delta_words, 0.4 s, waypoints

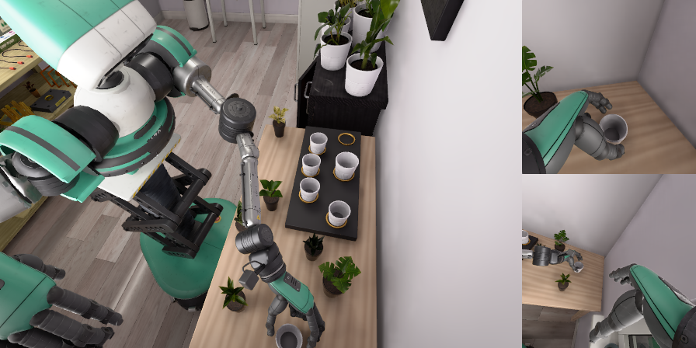R -260 360 88, 8 99 12, 85 0 -53, 96, tips 15 -12 123, 21 106 124, 4 106 125, -13 107 122, -28 104 102. L 18 665 79, -16 76 -63, -97 0 24, 69, tips 15 -5 124, 24 -89 125, 6 -89 126, -10 -40 66, -22 -39 59. Camera 723, -5 79 61, 100 7 0

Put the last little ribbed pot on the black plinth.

R right 0 L down 13 near 1 tipaway 0 open 1t500500500i500500500m500500500r500500500l500500500
